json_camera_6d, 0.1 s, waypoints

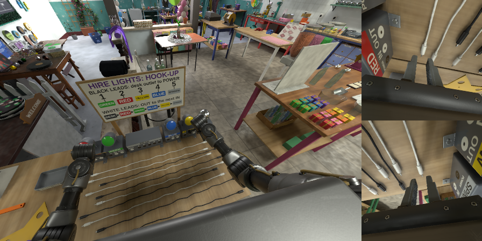R 170 122 837, 33 54 77, -31 -71 63, 21. L -512 289 689, -33 70 64, 30 72 -63, 21. Base. Camera 768, 0 -66 -75
{"right": {"position": [0.170, 0.122, 0.837], "rotation": [-0.892, 0.447, 0.066, -0.310, -0.711, 0.631], "gripper": 0.021}, "left": {"position": [-0.512, 0.289, 0.689], "rotation": [0.896, 0.013, 0.444, 0.301, 0.716, -0.629], "gripper": 0.021}, "base": [0.000, 0.000, 0.000]}

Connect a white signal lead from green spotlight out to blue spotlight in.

{"right": {"position": [0.168, 0.142, 0.859], "rotation": [-0.891, 0.449, 0.066, -0.311, -0.711, 0.631], "gripper": 0.021}, "left": {"position": [-0.513, 0.310, 0.710], "rotation": [0.896, 0.014, 0.443, 0.300, 0.717, -0.629], "gripper": 0.021}, "base": [0.001, 0.000, 0.000]}
